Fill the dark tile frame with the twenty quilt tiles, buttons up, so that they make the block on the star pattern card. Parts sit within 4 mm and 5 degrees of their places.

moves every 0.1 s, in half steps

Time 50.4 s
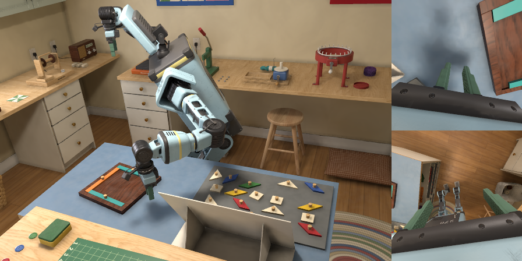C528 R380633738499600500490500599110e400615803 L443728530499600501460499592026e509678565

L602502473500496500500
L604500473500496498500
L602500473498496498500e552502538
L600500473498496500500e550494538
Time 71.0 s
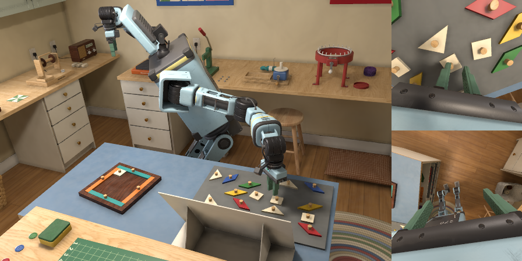C528 R380633738499600500490500599110e400615803 L566731527499600501461499592026e547672601

L519520492498502498500
L504516496498502498500
L500506498
hold
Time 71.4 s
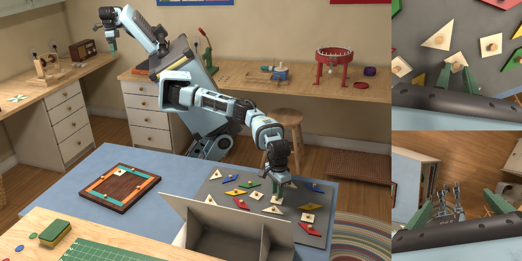C528 R380633738499600500490500599110e400615803 L568734526500600500462500593026e546673599

hold
L498508500
Re500500500 L500518500e496516498
L500522500
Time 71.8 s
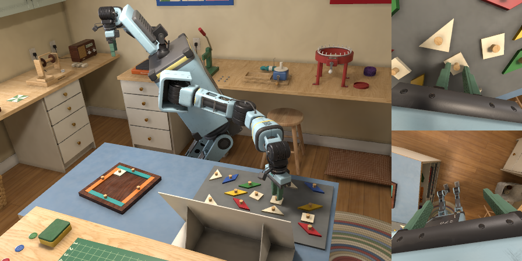C528 R380633738499600500490500599110e400615803 L568736526500600500462500593026e545674599

L500520498
L500514500
L500508500
hold
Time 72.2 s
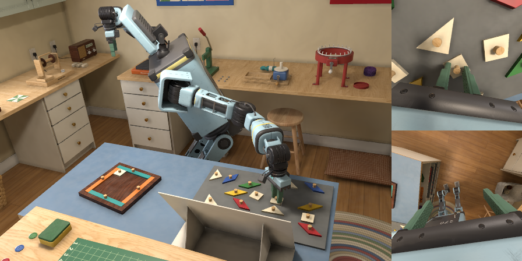C528 R380633738499600500490500599110e400615803 L568739526500600500462500593026e545676599

hold
L500500500500500500474
hold
hold
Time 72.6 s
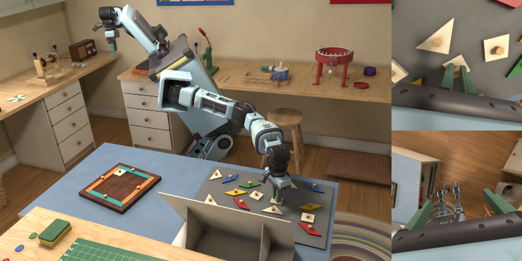C528 R380633738499600500490500599110e400615803 L568739526500600500462500593013e545676599

hold
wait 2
L500480500
L496458502
L473448505
